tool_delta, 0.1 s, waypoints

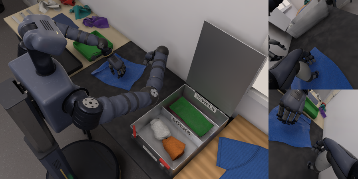R 89 1163 1082, 10 99 2, -55 4 83, 40, tips 15 20 124, 21 74 125, 4 76 125, -12 72 121, -28 76 109. L -130 1214 1058, 0 100 0, -80 0 60, 30, tips 15 -24 124, 21 -70 125, 4 -69 125, -12 -70 122, -28 -72 109. Base. Camera 2062, -1 79 61, 100 1 0

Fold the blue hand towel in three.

R506503499497502497491t500503500i500495500m500495500r500497500l500496500 L507451501500500486499t500501500i500500500m500499500r500500500l500500500 B501500500
